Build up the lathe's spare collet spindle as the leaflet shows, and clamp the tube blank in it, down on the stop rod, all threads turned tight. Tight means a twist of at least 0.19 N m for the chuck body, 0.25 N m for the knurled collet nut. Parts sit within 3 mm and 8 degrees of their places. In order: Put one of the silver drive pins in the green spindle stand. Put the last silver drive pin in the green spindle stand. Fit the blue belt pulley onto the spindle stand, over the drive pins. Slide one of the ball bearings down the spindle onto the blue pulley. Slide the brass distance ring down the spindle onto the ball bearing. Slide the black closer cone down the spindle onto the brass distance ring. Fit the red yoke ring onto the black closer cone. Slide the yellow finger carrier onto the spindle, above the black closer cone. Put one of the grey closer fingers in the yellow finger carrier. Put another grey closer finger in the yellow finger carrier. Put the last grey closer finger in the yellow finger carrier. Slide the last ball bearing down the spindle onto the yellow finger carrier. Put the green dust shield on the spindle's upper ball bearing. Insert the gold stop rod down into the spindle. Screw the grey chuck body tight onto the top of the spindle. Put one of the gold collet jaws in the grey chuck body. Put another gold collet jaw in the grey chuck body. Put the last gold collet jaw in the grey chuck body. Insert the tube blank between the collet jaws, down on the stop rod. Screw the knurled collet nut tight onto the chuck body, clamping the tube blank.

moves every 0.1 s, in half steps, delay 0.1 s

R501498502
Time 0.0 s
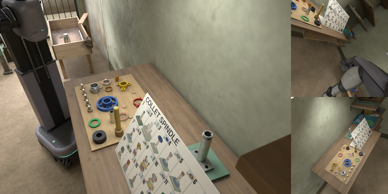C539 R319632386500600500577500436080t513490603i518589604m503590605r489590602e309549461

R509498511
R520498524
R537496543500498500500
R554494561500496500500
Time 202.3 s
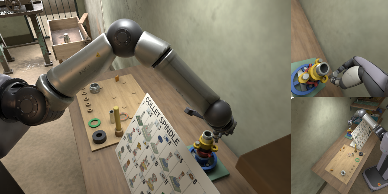C539 R558636364499600500575501566005t513525605i513548606m506537559r492534552e484551369

R496512502
hold
hold
hold
R501506497511500504500t500506498i501495498
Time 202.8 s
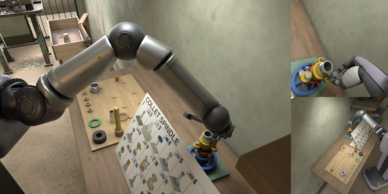C539 R558639364500600500575500567005t513525605i513548606m506537559r492534552e486552368

R506514493519500509500t500507498i501494498m500500499r500501499
R506520493519500509500t500508498i501493498m500500498r500501498
R504518494
R499514498r500500498
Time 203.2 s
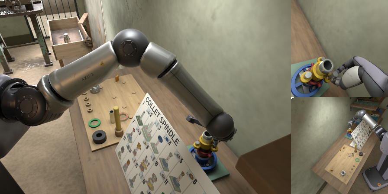C539 R559642364496600508575498567004t512526604i513548606m506537557r492535551e488555364

R496512502m500500499r500500499
hold
hold
hold
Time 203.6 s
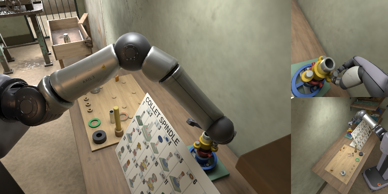C539 R558644364495599509575497567004t512526604i513548606m506537556r492535550e489557363

hold
hold
R498508501
R498516501
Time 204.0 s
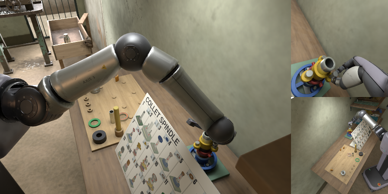C539 R559644364495599509575497567004t512526604i513548606m506537556r492535550e489557363

R498522501
R498520501
R498514501
hold
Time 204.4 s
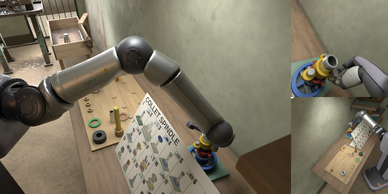C539 R559647364495599509575497567004t512526604i513548606m506537556r492535550e490559362

hold
hold
hold
Rt501503499i501496499
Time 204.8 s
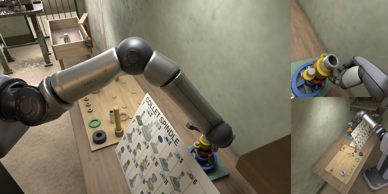C539 R559648364495599509575497567004t512526604i513548606m506537556r492535550e490559362

R497498499t500501500i500500501
R497496499t500498500i500502500
R496494502t500497500i500503499
R496486502t500496500i500503499
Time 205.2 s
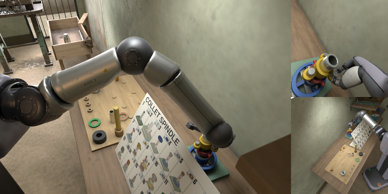C539 R559647364495599509575497567006t512525605i513550607m506537556r492535550e490559362

R496474502t500492500i499511498m500500502r500500501
R491454504503492503500t500485500i499518499r500499503
R484440509504484505500t500479500i499523499m499501503r500499504
R472436521508472508500t500477500i500523500m499500504r500499504
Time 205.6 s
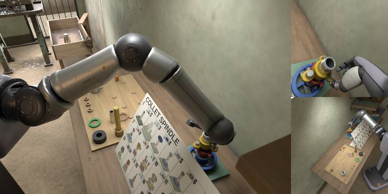C539 R558643364494599510573497568022t512515605i512562605m506537558r492534552e489557362

R463438534509464511500t500486500
R451450548510458513500m500499503r500500502
R446462561509454516500
R442476572507454516500t501500500e494496520
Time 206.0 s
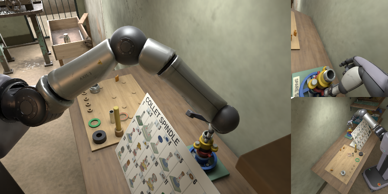C539 R552634370487598513559497581049t512497605i513581606m505537562r492534555e487553363

R442484581507452516500e496502526
R439494589507452516500e498508529
R437502594507454516500
R432508598506454517500
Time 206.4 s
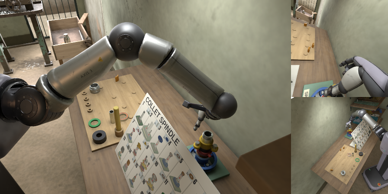C539 R542632382474596511535498593049t513497605i513581606m505536562r492534555e486552367

R429514602504454518500
R426520603502454519500
R424526604502454519500
R420530606499454518500e498532554
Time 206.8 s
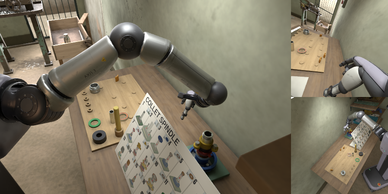C539 R531634399463593505510499599049t513497605i513581606m505536562r492534555e485554372

R416534606499454518500e496538561
R409538604497454519500e492542565
R402542600497454519500e488546567
R398544596497454517500
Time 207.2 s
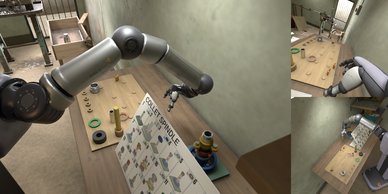C539 R517640415453588493484500599049t513497605i513581606m505536562r492534555e485560382

R396546590497454517500
R391550584494456516500
R386552577494456516500
R381556566493458514500e457554572
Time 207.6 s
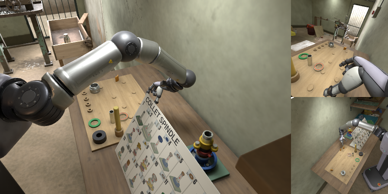C539 R500648430449583478460500591049t513497605i513581606m505536562r492534555e481567393

R380560556493458514500
R390562543492464512500
R407562528493470510500
R434554514
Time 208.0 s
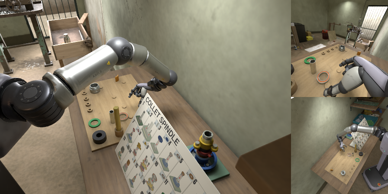C539 R482657438450578462440500580049t513497605i513581606m505536562r492534555e475576404

R459546505
R478528501
hold
hold
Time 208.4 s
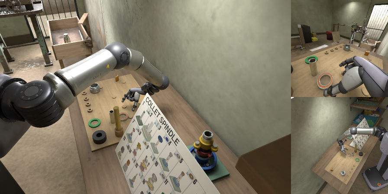C539 R475664439451576459436500576049t513497605i513581606m505536562r492534555e472582407

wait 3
R499498498
hold
hold
R488506488
R477514477
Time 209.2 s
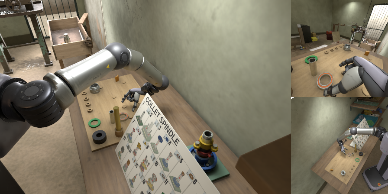C539 R475665439451577459436500577049t513497605i513581606m505536562r492534555e472583407

R466526469499498498500
R464536468
R472546477
R484548488
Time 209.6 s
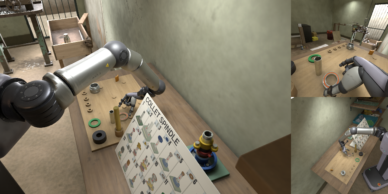C539 R471669435451577458435500576049t513497605i513581606m505536562r492534555e471581408

R493544494
R497532497
R497520499
R499508498500500500500
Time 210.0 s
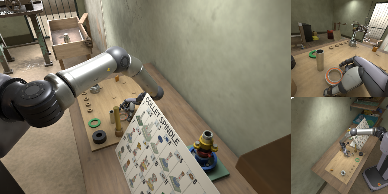C539 R470676434451577458435500576049t513497605i513581606m505536562r492534555e472586408

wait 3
R497498499t500503500i500496500
Rt500504500
Ri500496500
Rt500503500i500496500
Rt500503500i500496500
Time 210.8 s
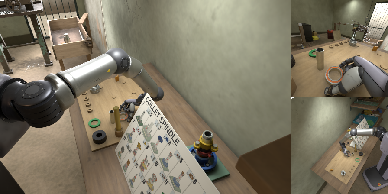C539 R470677434451577458435500576042t513501605i513576606m505536562r492534555e472588408

Rt500503500i500496500
Rt500503500i500496500
Rt500503500i500496500
Rt500503500i500496500
Rt500503500i500501500
Rt500503500
Rt500503500
Rt500503500
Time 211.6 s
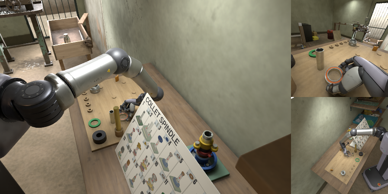C539 R470677434451577458435500576035t513507605i513572606m505536562r492534555e472588408

Rt500503500i500501500
Rt500499500
Rt500507500i500492500m500500499r500500499
Rt501515498i501483499m500500497r500500497
Rt501521496i502478497
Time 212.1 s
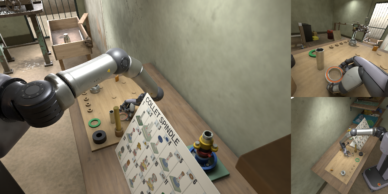C539 R470677434451577458435500576032t513509605i512572606m505536562r492534555e472588408

R497496499m500500497
R497486499t501522496i502477496m500500497r500500498
R497470499r500500498e495474502
R500446500t502522496i502478496m500500497r500500498e493456503
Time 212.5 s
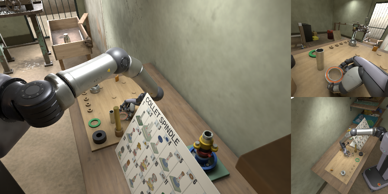C539 R470676434451577458435500576030t512510604i513570605m505536558r492534552e472587408

R506424499500502500500r500500498
R529406500500510500500
R558398498500520500500m500500498r500501498
R587404494500530500500
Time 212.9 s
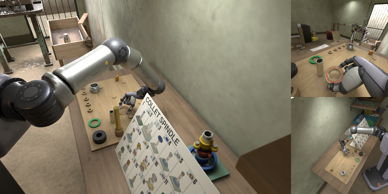C539 R472664434450577460437500578030t512510604i513570605m505536556r492534550e471578407

R608416487500536500500e540468452
R618430474500540500500m500501498r500501498e545484449
R622440463500542500500
R620446451500544500500
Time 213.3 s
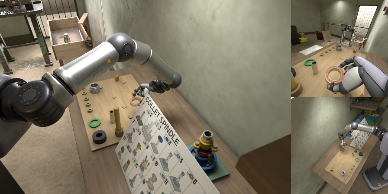C539 R489651433443577470454500589031t512510604i513570605m505537553r492535548e477571400

R617450439500546500500
R613454423500546500500
R604456414500548500500e540488427
R596460405500548500500e534486428
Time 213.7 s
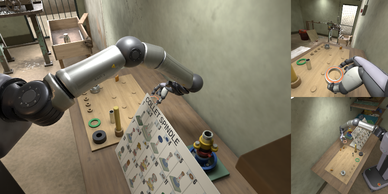C539 R509643423438577486478500598031t512510604i513570605m505538553r492536547e485570389

R589460399500548500500t503523496i501479497r500501500e527484429
R582462393500548500500e524484430
R576464390500548500500
R569466386500548500500
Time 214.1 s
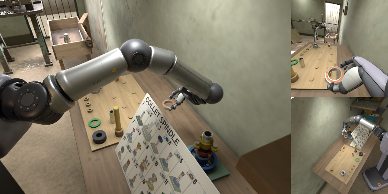C539 R524637408436577503505500600031t513510604i512570605m505538553r492536547e490567377

R567468385500548500500
R564470384500550500500
R565474386500548500500
R567478389500548500500
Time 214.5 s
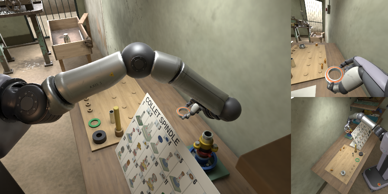C539 R535632390439577521533500595031t513510604i512570605m505538553r492536547e492564366

R567484396500548500500
R563494411498544501500
R556502429498538501500
R542512453500526500500
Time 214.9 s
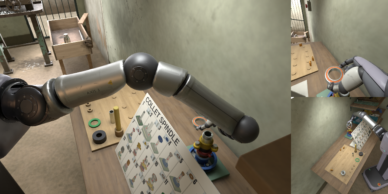C539 R547630373447577536556500583031t513510604i512570605m505538553r492536547e494566356

R531516471500516500500
R517514484
hold
hold
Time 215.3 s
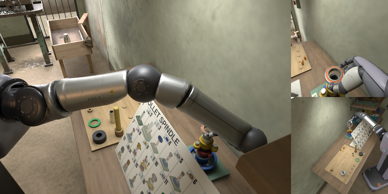C539 R552632368450576541563501577031t513510604i512570605m505538553r492536547e495572351

hold
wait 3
R497500503
hold
hold
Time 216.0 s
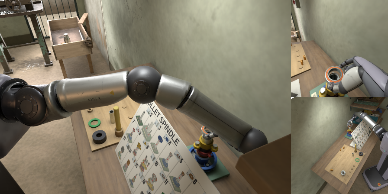C539 R552633368450577541563500577031t513510604i512570605m505538553r492536547e496572351

R497498503
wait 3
R496504502504500498500
R494512501505502498500
R494516501
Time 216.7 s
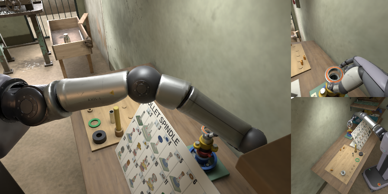C539 R552633369450576541563500577031t513510604i512570605m505538553r492536547e496572351

R496518500
R496516502
R498520501
R498528501t501522496
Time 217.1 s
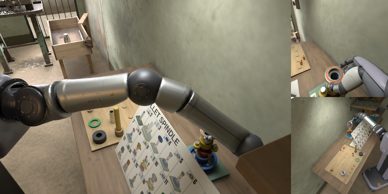C539 R552636369451576543564498577031t513510604i512570605m505538553r492536547e496574350

R498536501
R496536502
R496528502
hold
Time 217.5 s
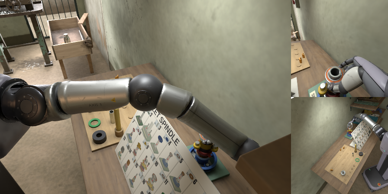C539 R552642369451576543564498577031t513510604i512570605m505538553r492536547e496577349

R496506502
hold
hold
Rt501517498i502484498
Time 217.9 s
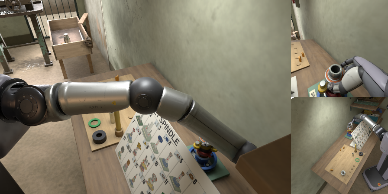C539 R552644369451576543564498577031t513510604i512570605m505538553r492536547e497578348

R496498502t500506500i501494500
R496496502t500499500i500501500
R498492501t500498500i500502500
R505486496t500497500i500503500
R513478490t500496500i500504500
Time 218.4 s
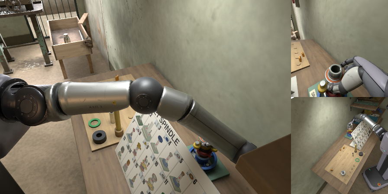C539 R552643369451576543564498577034t513508605i512572605m505538553r492536547e497578348

R522462481500498500500t500487500i500511500m500499504r500499504
R528446483499494498500t500489500i500508500m500498506
R519432509496482495500t500493500m500498506r500499504
R504426544494470492500m500500505r500499504
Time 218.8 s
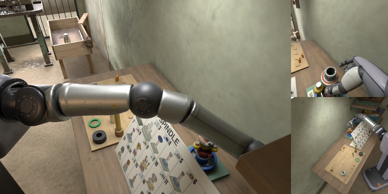C539 R555638366451576542563498577048t513498605i512582606m505536556r492536550e497581346

R485426579492460488500m500501504r500499504
R470430599492456486500m500501503
R455438610493454484500r500499502e489432579
R443446613493454484500m500500501
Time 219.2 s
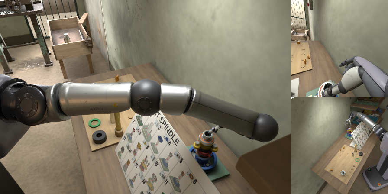C539 R555627375448580530547498588050t513497605i512582605m505536561r492534554e497579350

R434454613494452483500
R426460610494452483500
R420468606497452484500
R414474602497454484500
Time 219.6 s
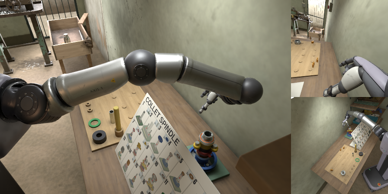C539 R546620393451586513523498597050t513497605i512582605m505536562r492534555e493566364

R409480595499454483500
R404486589499454483500e442444572
R397492583501454482500e439448569
R392498577501454482500e435450564
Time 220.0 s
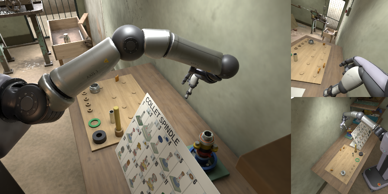C539 R532616408457590500496498600050t513497605i512582605m505536562r492534555e485555376

R388504572503452483500e432452554
R384510565503452483500e432456548
R380518556506454484500e431460542
R375524549506454484500
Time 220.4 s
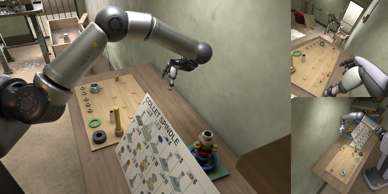C539 R515617420468594491470499595050t513497605i512582605m505536562r492534555e474547386

R370530543509454485500
R367536535509452485500e431468526
R365544527509454485500e434472525
R365550521510454487500e435478522
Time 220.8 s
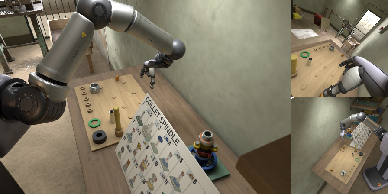C539 R495622428479597488447499585050t513497605i512582605m505536562r492534555e462541391

R363556513510456487500e443482519
R365560506510456489500e450488516
R368564500511458491500e460492513
R372570493511460491500e469498514
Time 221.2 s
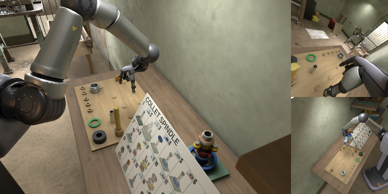C539 R474631431490599490427500568050t513497605i512582605m505536562r492534555e452537394

R376576487512462492500e479504516
R380580481512464492500e489512520
R385586477512464492500e502522523
R392590474511466495500e513532529
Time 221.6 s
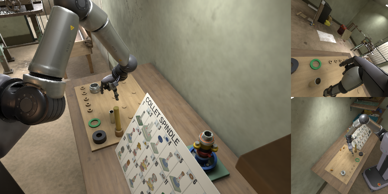C539 R454644430496600494414500551050t513497605i512582605m505536562r492534555e448538397

R407588474509472496500e524544533
R428584477507480497500e530550533
R451570483
R471554489
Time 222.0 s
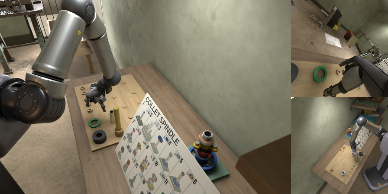C539 R439658426500600500406500535050t513497605i512582605m505536562r492534555e451544402

R484532494
hold
hold
hold
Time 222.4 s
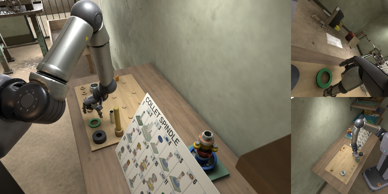C539 R435665425500600501406500534050t513497605i512582605m505536562r492534555e454549405

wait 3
R499498498
hold
hold
R498522496498500501500
R498546496e539544509
R498560496e564560502
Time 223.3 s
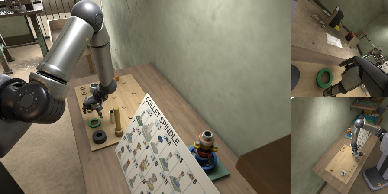C539 R435666424500600500406500534050t513497605i512582605m505536562r492534555e455550405

R499558498e577562490
R500546500e563552489
R500534500e544540491
R500520500e524526496
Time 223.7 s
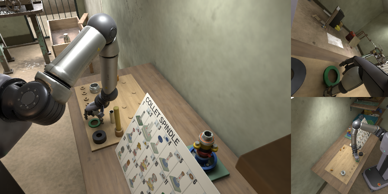C539 R435675424499600499406500534050t513497605i512582605m505536562r492534555e465559405

hold
Ri500499500
Rt500505501i500494501m500500499
Rt500510501i501490501m500500497r500500498
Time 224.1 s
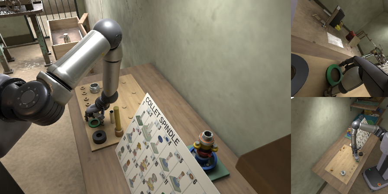C539 R435677424500600500406500534050t513496605i512582605m505536562r492534555e468562404

Rt500512501i501488501
Rt500514501i501486501m500500497r500500497
Rt500514501i500487501m500500497
R499504498t501513500i501488500r500500498
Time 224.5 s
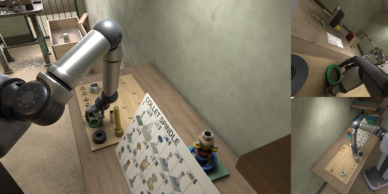C539 R435677424499600500406499534039t512503605i513574606m505536559r492534553e468562404

R499502498m500500497r500500498e508504494
R499494498r500500498e508500492
R499484498t501510499i501490499m500500497r500500498e509488485
R498464501e504470479
